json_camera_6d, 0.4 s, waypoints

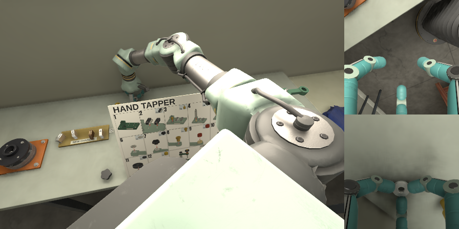R -194 -82 845, -1 57 82, -86 41 -30, 21, tips 0 -20 132, 17 9 132, -15 9 132. L -448 198 266, 0 58 81, 98 -16 11, 59, tips 0 37 146, 32 -18 147, -33 -19 147. Base. Head -42 54. Camera 651, 0 -59 -81
{"right": {"position": [-0.194, -0.082, 0.845], "rotation": [0.509, 0.709, -0.488, -0.860, 0.411, -0.301], "gripper": 0.021, "thumb": [0.000, -0.020, 0.132], "index": [0.017, 0.009, 0.132], "middle": [-0.015, 0.009, 0.132]}, "left": {"position": [-0.448, 0.198, 0.266], "rotation": [-0.193, -0.797, 0.572, 0.981, -0.157, 0.112], "gripper": 0.059, "thumb": [0.000, 0.037, 0.146], "index": [0.032, -0.018, 0.147], "middle": [-0.033, -0.019, 0.147]}, "base": [0.000, 0.000, 0.000], "head": [-0.732, 0.942]}

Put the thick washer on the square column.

{"right": {"position": [-0.038, -0.095, 0.793], "rotation": [0.509, 0.710, -0.487, -0.861, 0.411, -0.300], "gripper": 0.007, "thumb": [0.000, -0.018, 0.131], "index": [0.013, 0.006, 0.130], "middle": [-0.011, 0.007, 0.129]}, "left": {"position": [-0.446, 0.198, 0.265], "rotation": [-0.193, -0.797, 0.572, 0.981, -0.157, 0.112], "gripper": 0.059, "thumb": [0.000, 0.037, 0.146], "index": [0.033, -0.018, 0.147], "middle": [-0.032, -0.019, 0.147]}, "base": [0.000, 0.000, 0.000], "head": [-0.731, 0.942]}
